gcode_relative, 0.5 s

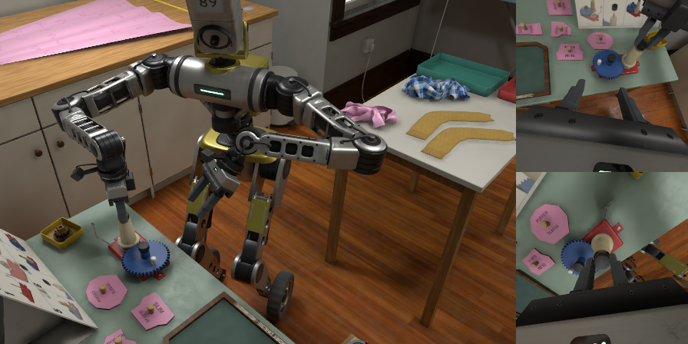R 474 -88 134, 0 0 -100, -75 -67 -1, 27. L 414 103 179, 50 -46 -73, -68 -73 0, 60. Base. Camera 1176 589 931, -74 -31 -59, -39 92 0

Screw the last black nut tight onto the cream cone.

T1 G91 G1 X0.3 Y0.6 Z0.0 A0.0 B0.1 C-7.0 S0.4
